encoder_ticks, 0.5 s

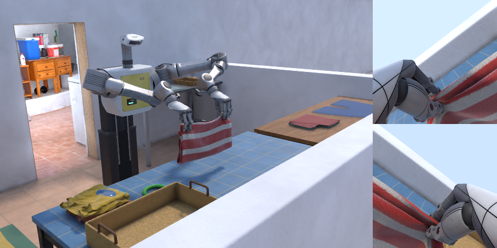R joints 94 58 -97 123 39 -69 103, 675 -113 283, 21 0 -98, 98 0 21, 2, tips 16 37 136, 25 55 136, 10 56 136, -11 53 132. L joints 90 66 -96 125 37 -66 98, 673 172 283, 21 0 -98, -98 -1 -21, 0, tips 17 -39 135, 26 -55 136, 9 -56 137, -11 -52 131. Torso joints 747. Base. Camera 1906 -1326 810, -69 67 -28, 71 71 -3
3118,2703,940,3444,2494,1261,3215,2,16,37,136,25,55,136,10,56,136,-11,53,132,3073,2794,959,3470,2470,1298,3168,0,17,-39,135,26,-55,136,9,-56,137,-11,-52,131,747,0,0,2048

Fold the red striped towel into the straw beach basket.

3160,2709,957,3418,2559,1273,3170,0,22,82,115,19,31,124,6,42,129,-11,52,132,3118,2800,978,3445,2541,1305,3121,0,22,-79,114,20,-34,124,5,-41,129,-11,-52,131,748,0,0,2048
